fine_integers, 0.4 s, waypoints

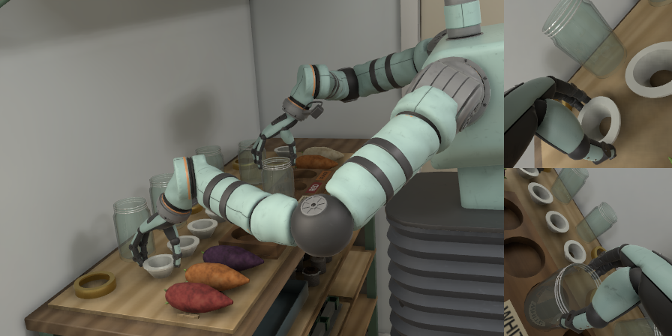R 439 0 132, -1 0 -100, 94 34 -1, 61, tips 13 4 105, 18 78 106, 3 77 105. L 568 344 40, 0 0 -100, -100 0 0, 60, tips 13 -5 105, 18 -78 106, 3 -77 105. Base. Camera -17 1247 539, 37 -88 -30, -93 -36 -9
43914,41,13248,-17950,-25629,92,6117,1268,366,10452,1761,7769,10552,298,7717,10505,56757,34428,4017,-22191,22214,23,6003,1292,-476,10452,1822,-7781,10567,322,-7697,10542,0,0,0

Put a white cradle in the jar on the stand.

43916,-35,13287,-17952,-25631,90,4654,1218,1416,10402,1711,7019,10552,348,7317,10505,56753,34438,4461,-22191,22215,34,4527,1391,-2615,10245,1732,-6351,10588,334,-6760,10427,4,8,1
